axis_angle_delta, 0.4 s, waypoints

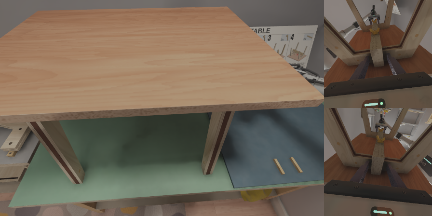R 502 -169 308, -7 93 35, -100 -7 0, 64. L 471 311 309, 7 -93 36, 100 7 0, 63. Base. Head 0 50. Camera 148 1 518, 65 0 -76, 0 -100 0

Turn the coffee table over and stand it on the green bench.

right position: 0.1 -1.4 -0.3; rotation: 0.60 -0.52 -0.61 0.3
left position: -0.2 1.0 -0.4; rotation: -0.84 -0.04 -0.53 0.3; gripper: 6.4
base: 0.0 0.0 0.0
head: -0.2 0.0
